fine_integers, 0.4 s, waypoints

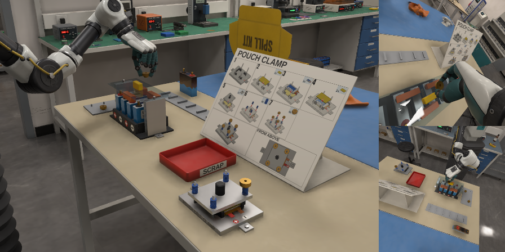R 509 -413 185, 0 1 -100, 18 -98 -1, 11, tips 15 28 125, 15 64 126, 7 45 63, -10 42 56, -22 42 51. Base. Camera -525 -1067 514, 83 40 -40, 43 -90 -1
50927,-41293,18459,-31234,-2841,19,1103,1515,2846,12463,1534,6386,12576,675,4513,6275,-995,4217,5591,-2184,4150,5083,0,0,0

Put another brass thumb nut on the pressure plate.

42317,-52960,15660,-31268,2530,68,0,1598,3826,12244,1685,5466,12262,672,4530,6277,-1005,4257,5583,-2131,4113,5094,15,22,1
